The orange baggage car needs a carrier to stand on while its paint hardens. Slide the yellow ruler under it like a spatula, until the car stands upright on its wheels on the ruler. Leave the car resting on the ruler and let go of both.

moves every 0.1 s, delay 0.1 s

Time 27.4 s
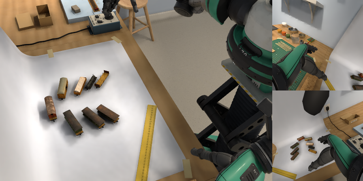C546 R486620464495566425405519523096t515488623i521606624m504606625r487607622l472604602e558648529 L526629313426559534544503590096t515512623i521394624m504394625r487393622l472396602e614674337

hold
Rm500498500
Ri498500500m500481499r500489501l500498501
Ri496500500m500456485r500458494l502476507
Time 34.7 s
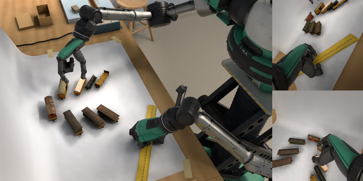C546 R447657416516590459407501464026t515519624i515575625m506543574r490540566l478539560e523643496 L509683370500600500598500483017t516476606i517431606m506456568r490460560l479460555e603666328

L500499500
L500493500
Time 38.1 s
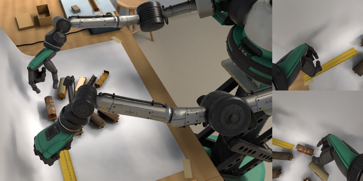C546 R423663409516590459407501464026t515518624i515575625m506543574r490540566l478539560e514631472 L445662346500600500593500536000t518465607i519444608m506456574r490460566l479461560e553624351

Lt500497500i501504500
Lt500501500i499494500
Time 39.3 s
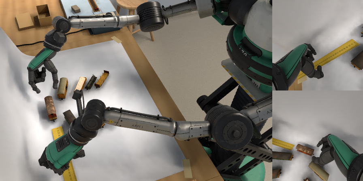C546 R423663409516590459407501464026t515518624i515575625m506543574r490540566l478539560e514631472 L449674346500600501593500536028t516483607i516423608m506456574r490460566l479461560e557634348

L500501500499499500500
hold
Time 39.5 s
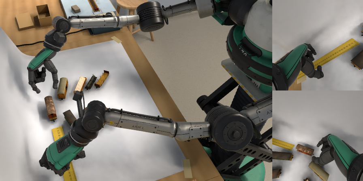C546 R423663409516590459407501464026t515518624i515575625m506543574r490540566l478539560e514631472 L449675346500600500593500536028t516483607i516423608m506456574r490460566l479461560e557634348

L500499501500500500500
hold
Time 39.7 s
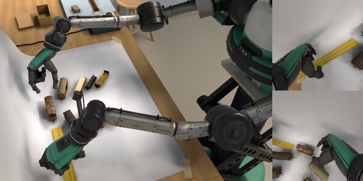C546 R423663409516590459407501464026t515518624i515575625m506543574r490540566l478539560e514631472 L449675347500600500593500537028t516483607i516423608m506456574r490460566l479461560e557634348

hold
L500508501500501500500
L500515502
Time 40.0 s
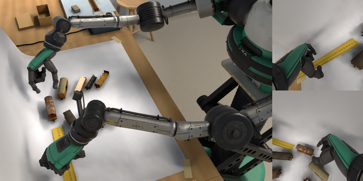C546 R423663409516590459407501464026t515518624i515575625m506543574r490540566l478539560e514631472 L449675347500600500593500537028t516483607i516423608m506456574r490460566l479461560e557634348

L500518503500501500500
L500515502
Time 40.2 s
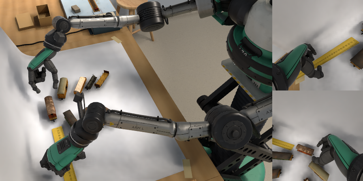C546 R423663409516590459407501464026t515518624i515575625m506543574r490540566l478539560e514631472 L449678347500600500593500536028t516483607i516423608m506456574r490460566l479461560e557635349

L500512501
L500508500
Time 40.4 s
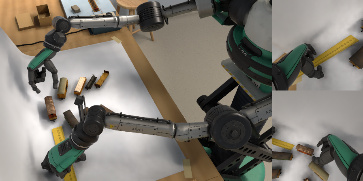C546 R423663409516590459407501464026t515518624i515575625m506543574r490540566l478539560e514631472 L449682347500600500594500535028t516483607i516423608m506456574r490460566l479461560e557636349

L501505500
Li500499501
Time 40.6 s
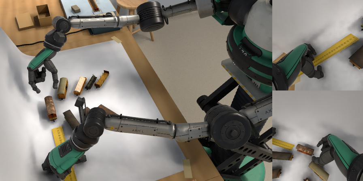C546 R423663409516590459407501464026t515518624i515575625m506543574r490540566l478539560e514631472 L449683347500600500594500535028t516483607i516424607m506456574r490460566l479461560e557636350

Li500499501
Lt500501500
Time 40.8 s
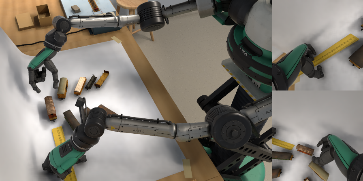C546 R423663409516590459407500464026t515518624i515575625m506543574r490540566l478539560e514631472 L449683347499600500594501535028t516483607i516423607m506456574r490460566l479461560e557636350

Lt500497500i500502501
Lt501495500i501504501
hold
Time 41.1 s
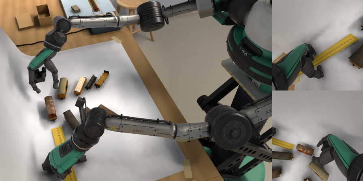C546 R423663409516590459407501464026t515518624i515575625m506543574r490540566l478539560e514631472 L449683347499600500594501535027t516482607i516424607m506456574r490460566l479461560e558636349

Lt501496500i500504501
Li500504501
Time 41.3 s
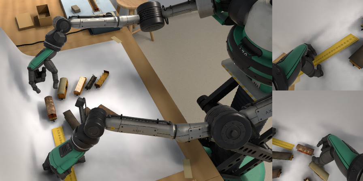C546 R423663409516590459407501464026t515518624i515575625m506543574r490540566l478539560e514631472 L449683347499600500594501535022t516479606i517427607m506456574r490460566l479461560e558636349

Li500504501
Lt500504500i500502501
L501504500t500502500i500502500m500500499r500500499l500500499
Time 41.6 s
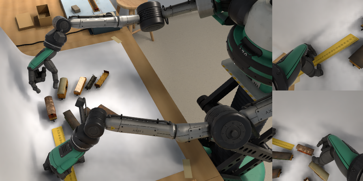C546 R423663409516590459407501464026t515518624i515575625m506543574r490540566l478539560e514631472 L449683347499600500594501535020t517477606i517429607m506456574r490460566l479461560e558636349

Lt500499499i501503499m500500497r500500497l500500497
Ll501500497
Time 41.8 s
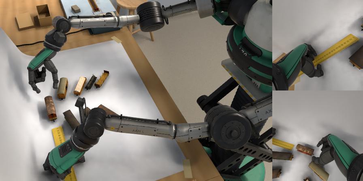C546 R423663409516590459407501464026t515518624i515575625m506543574r490540566l478539560e514631472 L449683347499600500594501535022t517479606i517429607m506456574r490460566l479461560e557636349

Lt500496500i500503500m500500497r500500497
Lt500497500i500503500m500500497r500500497l501499497
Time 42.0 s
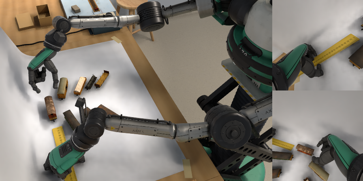C546 R423663409516590459407501464026t515518624i515575625m506543574r490540566l478539560e514631472 L449683347499600500594501535019t517478605i518431606m506456572r490460564l479461557e557636350

Lm500500497r500500497
Li500503500m500500497r500500497l500500498
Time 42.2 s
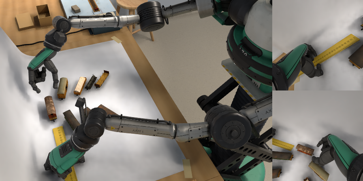C546 R423663409516590459407501464026t515518624i515575625m506543574r490540566l478539560e514631472 L449683348499600500594501535018t516477606i517432606m506456570r490460562l479461556e557636350

L500499499m500500497r500499497l500499498
L500494499m500500497
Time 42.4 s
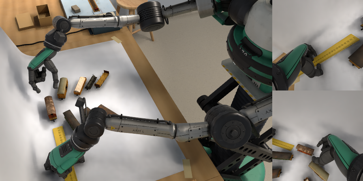C546 R423663409516590459407500464026t515518624i515575625m506543574r490540566l478539560e514631472 L449683348499600500594501535018t516476606i517431607m506456568r490460560l479460554e557636350

L497490499500501500500
L495487500500502500500t500497499i501505499m500499498r499499499l500499499
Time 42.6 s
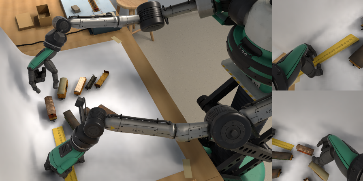C546 R423663409516590459407501464026t515518624i515575625m506543574r490540566l478539560e514631472 L449682347500600500594500535017t517476606i517431607m506456566r490459559l479460553e557636349

L494490500500502500500
L493494499500502500500
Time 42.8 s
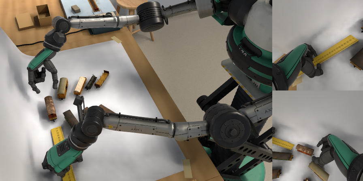C546 R423663409516590459407501464026t515518624i515575625m506543574r490540566l478539560e514631472 L448680347500600500594500534017t517476606i517431608m506456565r490459558l479459553e556634350

L495498499e495488502
L497498500e498492498
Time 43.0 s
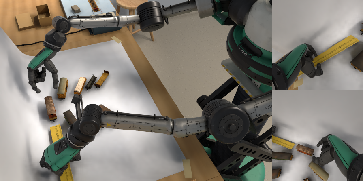C546 R423663409516590459407501464026t515518624i515575625m506543574r490540566l478539560e514631472 L447679347500600500595500533018t517476607i517432608m506455564r490459558l478459552e555631351

Le500497498
hold
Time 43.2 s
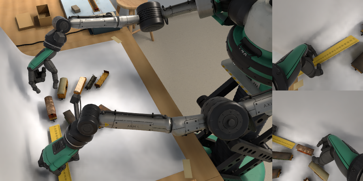C546 R423663409516590459407501464026t515518624i515575625m506543574r490540566l478539560e514632472 L446679347500600500595500532018t517476607i517432608m506455564r490459558l478459552e554629351

hold
hold
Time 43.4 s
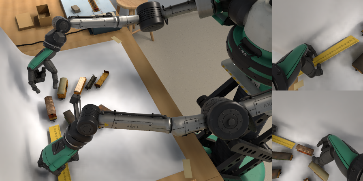C546 R423663409516590459407501464026t515518624i515575625m506543574r490540566l478539560e514632472 L446678347500600500595500532018t517476607i517432608m506455564r490459558l478459552e554629351

hold
L500499500
R500498500 L500498500500501500500
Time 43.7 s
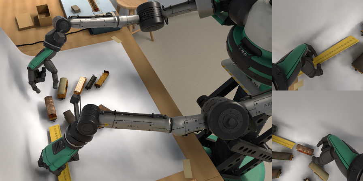C546 R423663409516590459407501464026t515518624i515575625m506543574r490540566l478539560e514632472 L446678347500600500595500532018t517476607i517432608m506455564r490459558l478459552e554629351

Re498505502 Le500508495
Re497510504 L501498500e500515491
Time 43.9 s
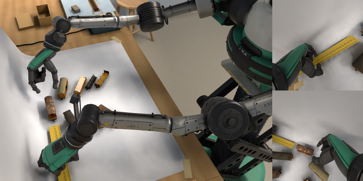C546 R423663409516590459407501464026t515518624i515575625m506543574r490540566l478539560e514631472 L446678347500600500595500532018t517476607i517432608m506455564r490459558l478459552e554629351

Re496515505 L501500499e500520489
Re495515505 Le499519489
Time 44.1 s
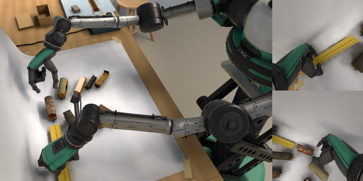C546 R423663410516590460407501464026t515518624i515575625m506543574r490540566l478539560e513634473 L446678347500600500595500531018t517476607i517432608m506455564r490459558l478459552e554632349

R501497500e494518505 Le498521489
Re493519505 Le497523489
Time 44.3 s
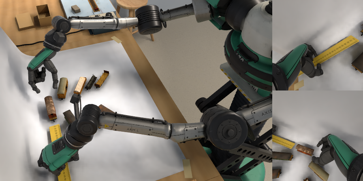C546 R423663409516590459407501464026t515518624i515575625m506543574r490540566l478539560e512637474 L446678347500600500595500532018t517476607i517432608m506455564r490459558l478459552e554636347

R500498500e492519504 Le496523490
Re492519503 Le495522490
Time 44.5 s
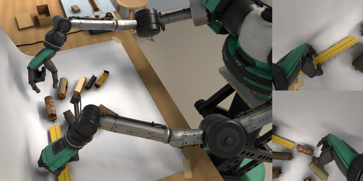C546 R423663409516590459407500464026t515518624i515575625m506543574r490540566l478539560e511641475 L446678347500600500595500532018t517476607i517432608m506455564r490459558l478459552e554641345

Re492518503 Le495521491
Re492517503 Le494518492
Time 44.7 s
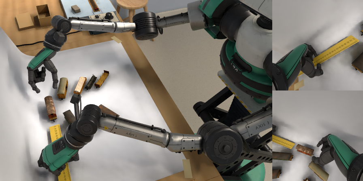C546 R423663409516590459407500464026t515518624i515575625m506543574r490540566l478539560e509645476 L446678347500600500595500532018t517476607i517432608m506455564r490459558l478459552e553646343

R501499500e493515502 L500499500e495516494
Re494512501 Le496513495
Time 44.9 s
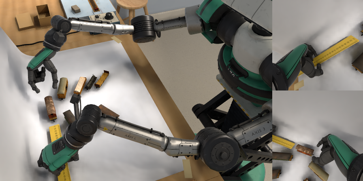C546 R423663409516590460407501464026t515518624i515575625m506543574r490540566l478539560e507648477 L446678347500600500595500532018t517476607i517432608m506455564r490459558l478459552e551650341

R500500500e496509500 L501500501e497509497
Re497506500 Le498506498
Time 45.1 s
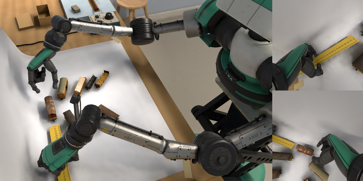C546 R423663409516590459407501464026t515518624i515575625m506543574r490540566l478539560e506651477 L446678347500600500595500532018t517476607i517432608m506455564r490459558l478459552e550653340

hold
L500500500
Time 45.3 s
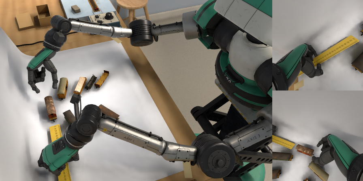C546 R423663409516590459407500464026t515518624i515575625m506543574r490540566l478539560e505653477 L446678347500600500595500532018t517476607i517432608m506455564r490459558l478459552e550654339

hold
hold
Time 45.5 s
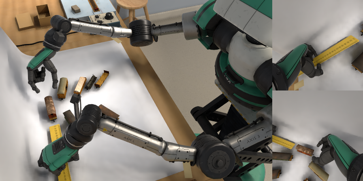C546 R423662409516590459407500464026t515518624i515575625m506543574r490540566l478539560e505653477 L446678347500600500595500532018t517476607i517432608m506455564r490459558l478459552e550654339

R501502499
R502504495 L500503501
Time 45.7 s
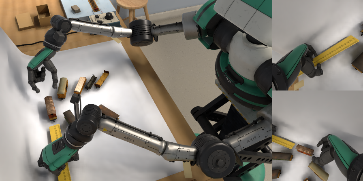C546 R423663409516590459407500464026t515518624i515575625m506543574r490540566l478539560e505652477 L446678347500600500595500532018t517476607i517432608m506455564r490459558l478459552e550654339

R503507490500499500500 L500506502499500500500
R504509487 L500508503498500499500
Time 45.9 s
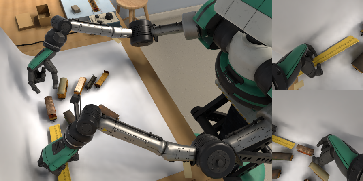C546 R423663409516590459407501464026t515518624i515575625m506543574r490540566l478539560e505653477 L446679347500600500595500532018t517476607i517432608m506455564r490459558l478459552e550654339

R504509487 L499509503498500499500
R504510489 L499508503498500499500
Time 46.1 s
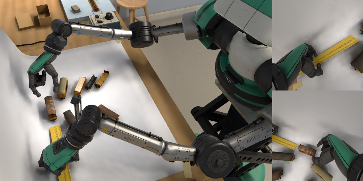C546 R424665406517590460407501463026t515518624i515575625m506543574r490540566l478539560e505654475 L446680347500600499595500532018t517476607i517432608m506455564r490459558l478459552e550655340

R503512491 L500506502
R503513493 L500503501
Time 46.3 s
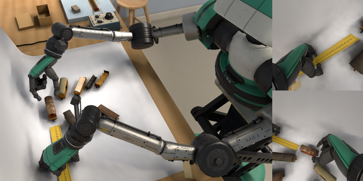C546 R424667403517590460407501463026t515518624i515575625m506543574r490540566l478539560e506655474 L445682348501600497595500532018t517476607i517432608m506455564r490459558l478459552e550655341

R502511494
R501509495 L500503500
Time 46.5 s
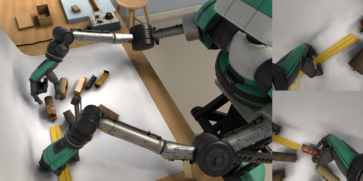C546 R425670402517590460407501463026t515518624i515575625m506543574r490540566l478539560e506656474 L445682348501600497595500532018t517476607i517432608m506455564r490459558l478459552e550655341

R501507497
R501505499
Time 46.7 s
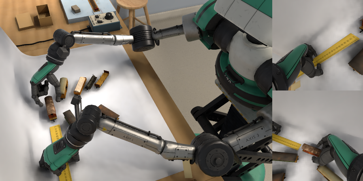C546 R425671401517590459407500463026t515518624i515575625m506543574r490540566l478539560e506657474 L445682348501600497595500532018t517476607i517432608m506455564r490459558l478459552e550655341

hold
hold
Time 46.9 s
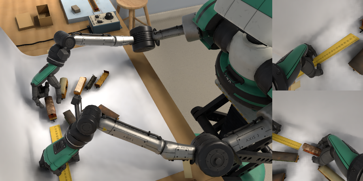C546 R426673400517590459407501463026t515518624i515575625m506543574r490540566l478539560e507658474 L445682348500600497595501532018t517476607i517432608m506455564r490459558l478459552e550655341

Lt499497499i501505498r500499499
hold
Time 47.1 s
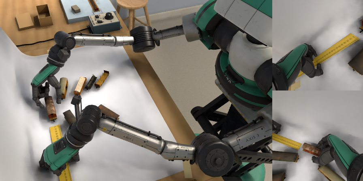C546 R426673401517590459407500463026t515518624i515575625m506543574r490540566l478539560e507658474 L445682348500600497595501532018t517476607i517432608m506455564r490459558l478459552e550655341

hold
Rt500505500i500496500
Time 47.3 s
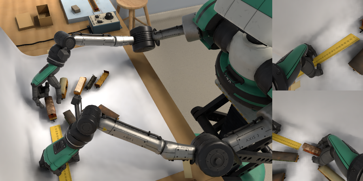C546 R426673401517590459407500463026t515518624i515575625m506543574r490540566l478539560e507658474 L445682348500600497595501532018t516476607i517432608m506455564r490458557l478459552e550655341

R499500499
Rt500505500i500496500
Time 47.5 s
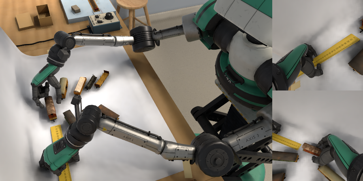C546 R426673401517590459407500463024t515519624i515575625m506543574r490540566l478539560e507658474 L445682348500600497595501532018t516476607i517432608m506455564r490458557l478459552e550655341

Rt500504500i500496500
Rt500504500i500496500
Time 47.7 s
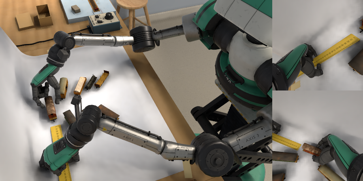C546 R425673400517590459407501463019t515523624i515572625m506543574r490540566l478539560e507658474 L445682348500600497595501532018t516476607i517432608m506455564r490458557l478459552e550655341

Ri500496500
Rt500504500i500496500
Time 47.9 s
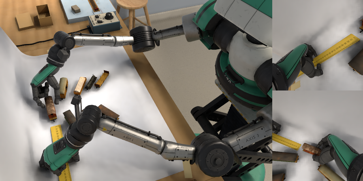C546 R425673400517590459407501463016t515525624i515569625m506543574r490540566l478539560e507658474 L445682348500600497595501532018t516476607i517432608m506455564r490458557l478459552e550655341

Rt500504500i500496500
Rt500504500i500496500
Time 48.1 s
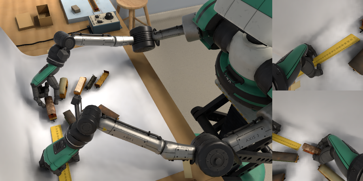C546 R426673400517590459407500463013t515527624i515567625m506543574r490540566l478539560e507658474 L445682348500600497595501532018t516476607i517432608m506455564r490458557l478459552e550655341

Rt500501500i500499500
Rt500504499i501495499m500500498r500500499l500500498
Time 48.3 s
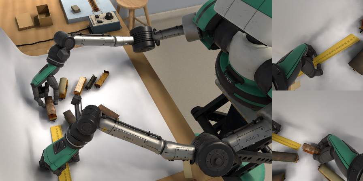C546 R426673400517590459407500463011t515529625i515566626m506543574r490540566l478539560e507658474 L445682348500600497595501532018t516476607i517432608m506455564r490458557l478459552e550655341

Rt500505498m500500497r500500497l501500497
Rt500506498i500493498m500500497
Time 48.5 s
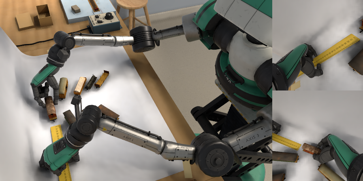C546 R426673400517590459407500463011t515529625i515566626m506543574r490540566l478539559e507658474 L445682348500600497595501532018t516476607i517432608m506455564r490458557l478459552e550655341

Rt500506499m500500497r500500497l501500497
Rm500500497r500500497
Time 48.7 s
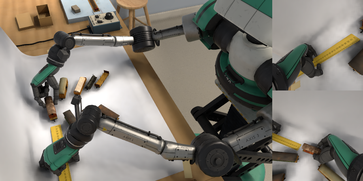C546 R426673400517590459407501463010t515529624i515565625m507544572r490540563l479539557e507658474 L445682348500600497595501532018t516476607i517432608m506455564r490458557l478459552e550655341

Ri501495499m500500497l500501498
Rm500500497r500501498
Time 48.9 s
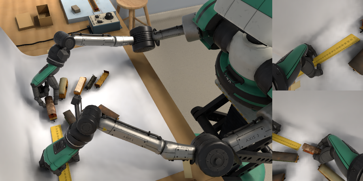C546 R426673400517590459407501463010t515529624i515565625m507544570r490540562l479539556e507658474 L445682348500600497595501532018t516476607i517432608m506455564r490458557l478459552e550655341

hold
R499500502497500499500 L500502501
